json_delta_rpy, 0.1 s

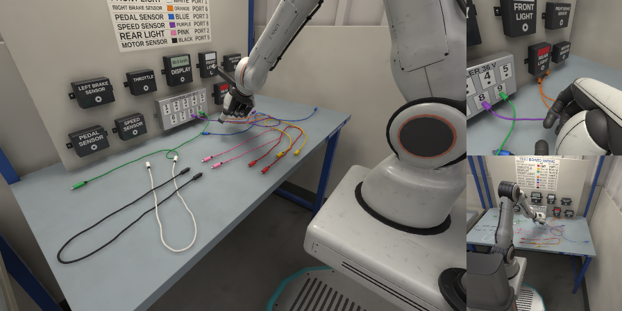R 697 -131 67, 46 19 -87, 40 -91 1, 11, tips 25 44 154, 25 90 157, 9 62 106, -14 58 94, -31 56 85. Base. Camera 85 503 422, 57 -64 -52, -76 -65 -2

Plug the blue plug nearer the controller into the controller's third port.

{"arm": {"position": {"x": 8.9, "y": 17.3, "z": -9.3}, "rotation": {"roll": 0.0, "pitch": 0.2, "yaw": 1.8}}}
